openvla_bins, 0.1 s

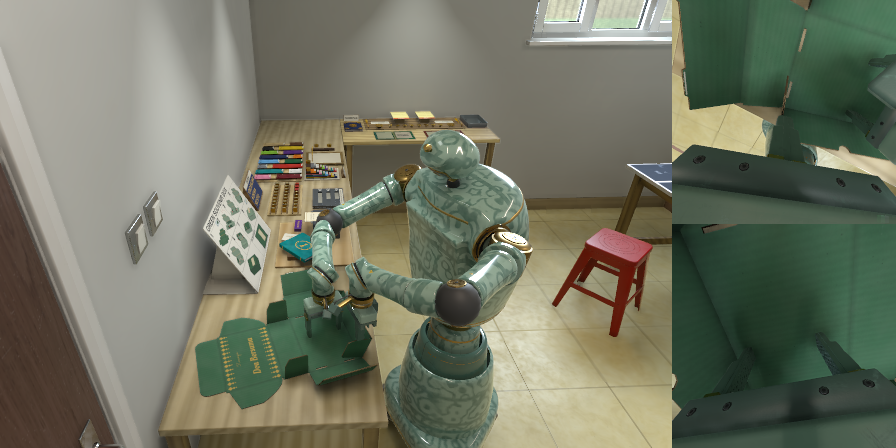R -37 324 1381, 0 86 51, -93 19 -32, 85. L 66 309 1248, 0 86 50, -35 -47 81, 0. Base. Camera 990, 0 -86 -50

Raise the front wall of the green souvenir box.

128 128 128 128 128 128 197 124 131 128 128 128 128 1 128 128 128
